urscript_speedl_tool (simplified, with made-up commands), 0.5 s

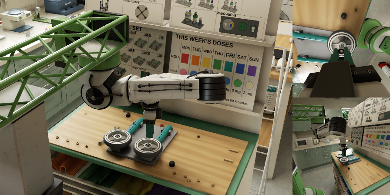R 24 912 1388, 1 100 0, -10 0 -99, 20. Base. Camera 1059, 0 47 88, 100 -1 0

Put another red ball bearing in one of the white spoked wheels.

speedl(in_tool([-0.011, 0.002, 0.001, 0.00, 0.00, 0.00]), a=5)
rq_move(255)
set_base([0.000, 0.000, 0.000])
